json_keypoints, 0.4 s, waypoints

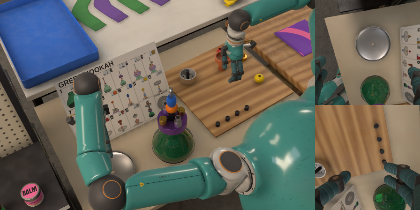R 416 -136 224, 2 4 -100, -94 34 0, 53, tips 0 -36 146, 12 35 146, -12 35 147. L 453 404 274, 1 0 -100, 93 -36 1, 126, tips 0 75 145, 12 -74 147, -12 -74 147. Base. Camera -228 661 1231, 53 -37 -76, -63 -78 -5
{"right": {"points": [413.9, -141.0, 344.0, 450.8, -148.0, 224.3, 381.8, -123.3, 224.0], "thumb": [0.0, -35.8, 145.6], "index": [11.5, 34.5, 146.5], "middle": [-11.5, 34.5, 146.7]}, "left": {"points": [452.1, 404.1, 393.6, 521.1, 378.1, 274.0, 384.7, 430.4, 273.2], "thumb": [0.0, 75.1, 145.4], "index": [11.5, -74.0, 146.6], "middle": [-11.5, -74.0, 146.6]}, "base": [0.0, 0.0, 0.000]}

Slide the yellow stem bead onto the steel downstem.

{"right": {"points": [424.5, -267.8, 267.5, 462.3, -274.1, 147.9, 393.0, -247.1, 147.7], "thumb": [0.0, -36.1, 145.6], "index": [11.5, 35.4, 146.5], "middle": [-11.5, 35.5, 146.7]}, "left": {"points": [452.0, 404.1, 393.5, 520.9, 378.2, 273.9, 384.5, 430.5, 273.2]}, "base": [0.0, 0.1, 0.000]}
